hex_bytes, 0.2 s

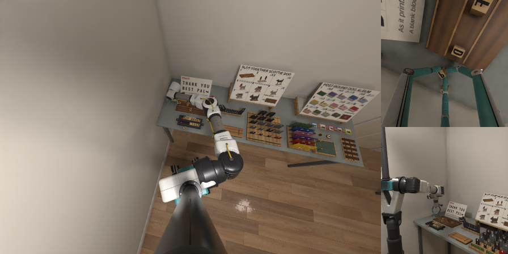R -170 1124 710, -15 97 19, -36 12 -93, 19, tips 0 -17 199, 9 6 198, -15 12 199. Base. Camera 1145, 0 93 36, 100 0 0

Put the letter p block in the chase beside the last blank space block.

7D37E670D7F2814858FA5800800800800800800800800800800800800
